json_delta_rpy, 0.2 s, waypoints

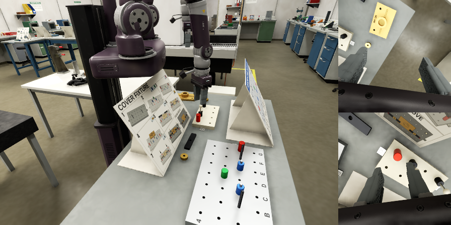R 306 -64 144, -1 -2 -100, -43 90 -1, 42. L 277 333 334, -1 0 -100, -1 100 0, 94. Base. Camera 174 -839 521, -2 87 -49, 100 0 -4

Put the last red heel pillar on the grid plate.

{"right": {"position": {"x": -4.7, "y": 7.2, "z": -51.7}, "rotation": {"roll": 0.7, "pitch": -0.2, "yaw": 0.1}}, "left": {"position": {"x": 0.3, "y": 0.0, "z": -0.1}, "rotation": {"roll": -0.1, "pitch": 0.0, "yaw": 0.0}}, "base": {"forward": -0.1, "left": 0.0, "turn_left": 0.0}}
